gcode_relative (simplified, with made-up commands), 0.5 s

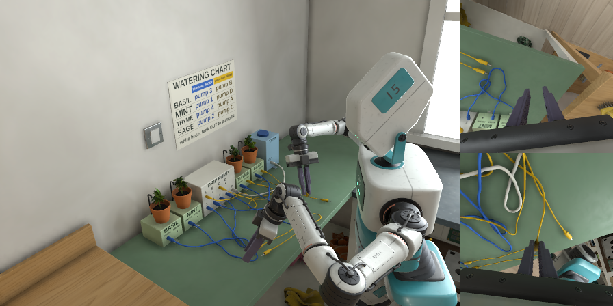R 319 -258 68, -16 37 -92, -92 -38 1, 11. L 497 231 135, 47 0 -88, 1 100 1, 31. Base. Camera 329 1154 955, 19 -88 -44, -98 -19 -6

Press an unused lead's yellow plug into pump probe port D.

T1 G91 G1 X74.8 Y8.4 Z25.8 A0.0 B-0.3 C-39.0 S0.0
